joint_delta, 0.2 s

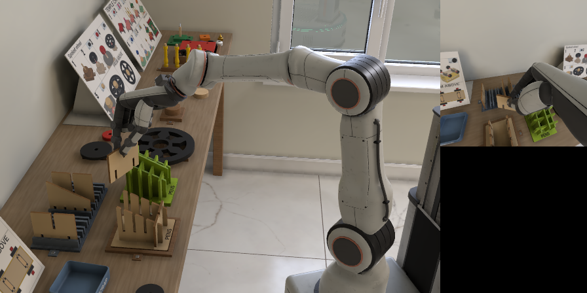R joints 55 3 104 31 43 -28, 527 -411 242, 43 26 -86, 58 -81 4, 0, tips 21 57 176, 23 77 177, 9 65 89, -15 61 80, -31 59 72. Torso joints 394. Base. Camera 635 891 1023, -23 -82 -52, -96 26 1

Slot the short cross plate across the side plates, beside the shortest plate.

R525492520539595337500t504530487i506471487m500500500r500500500l501500500 B500500500
